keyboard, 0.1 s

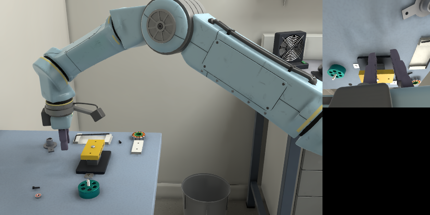R -243 450 818, -1 100 0, -11 0 99, 24. Base. Camera 502, 0 40 92, 100 1 0

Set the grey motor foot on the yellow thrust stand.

> a3 r4 w3 e1
